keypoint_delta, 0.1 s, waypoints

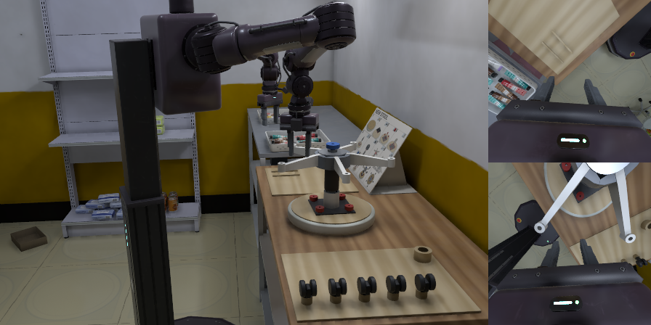R 159 412 1391, 1 100 0, 93 -1 -36, 41. L 100 442 1970, 0 100 0, -73 0 -69, 59. Base. Camera 693, -1 30 95, 100 3 0

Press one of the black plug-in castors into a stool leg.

R494546395495500442506500562 L500500500 B500500500
